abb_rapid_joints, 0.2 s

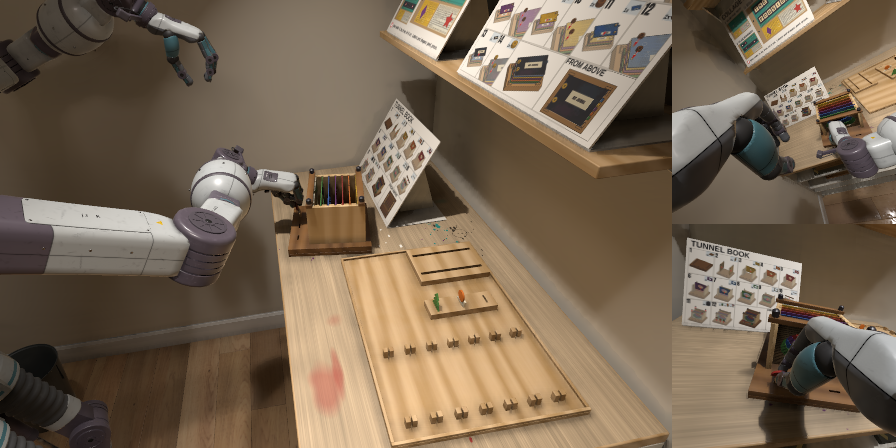R joints 75 -4 -85 72 5 -87 121, 778 264 78, 40 19 -90, 78 -59 22, 0, tips 22 48 153, 25 67 155, 9 55 79. L joints 73 81 -35 124 75 -76 34, 588 393 461, 11 -1 -99, -99 11 -11, 30, tips 21 -33 153, 30 -83 155, 6 -83 155. Torso joints 532. Base. Camera 408 -855 746, 34 77 -54, 90 -44 -5
T_ROB_R: MoveAbsJ [74.6,-3.8,-85.2,71.6,4.8,-87.4,120.7], vmax, fine, tool0;
T_ROB_R: g_MoveTo 0.0;
T_ROB_R: Set_thumb [22.0,47.9,152.8];
T_ROB_R: Set_index [25.2,66.7,154.8];
T_ROB_R: Set_middle [8.6,55.5,79.0];
T_ROB_L: MoveAbsJ [73.4,81.2,-35.4,124.5,74.8,-76.0,34.5], vmax, fine, tool0;
T_ROB_L: g_MoveTo 29.6;
T_ROB_L: Set_thumb [21.2,-32.8,153.4];
T_ROB_L: Set_index [29.6,-82.8,155.0];
T_ROB_L: Set_middle [5.8,-83.0,154.7];
Set_torso [531.9];
Set_base [0.0,0.0,0.0];

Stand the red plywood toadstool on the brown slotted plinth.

T_ROB_R: MoveAbsJ [75.9,-4.1,-84.7,70.0,10.0,-86.7,119.7], vmax, fine, tool0;
T_ROB_R: g_MoveTo 0.2;
T_ROB_R: Set_thumb [24.0,58.0,149.7];
T_ROB_R: Set_index [26.9,56.7,151.9];
T_ROB_R: Set_middle [8.6,55.5,78.9];
T_ROB_L: MoveAbsJ [73.3,81.2,-35.5,124.4,74.8,-75.9,34.4], vmax, fine, tool0;
T_ROB_L: g_MoveTo 29.8;
T_ROB_L: Set_thumb [21.4,-33.1,153.5];
Set_base [-0.1,0.0,0.0];
